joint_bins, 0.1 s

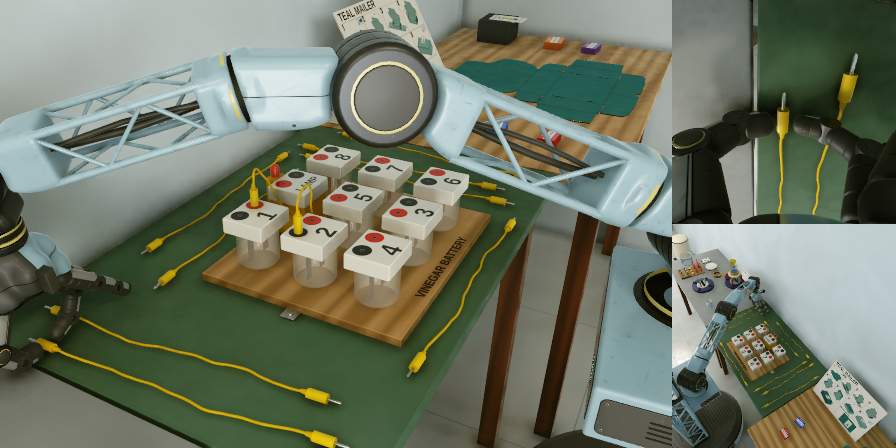R joints -26 60 6 45 -12 79 124, 857 404 6, 0 -12 -99, -3 -99 12, 19, tips 0 -22 158, 30 124 157, 0 20 160, -30 124 157. Torso joints 265. Base. Camera 215 894 598, 35 -80 -50, -92 -40 0

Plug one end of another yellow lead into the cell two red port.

128 128 128 128 128 128 128 17 128 128 128 128 128 128 128 128 128 128 128 128 128 128 128 128
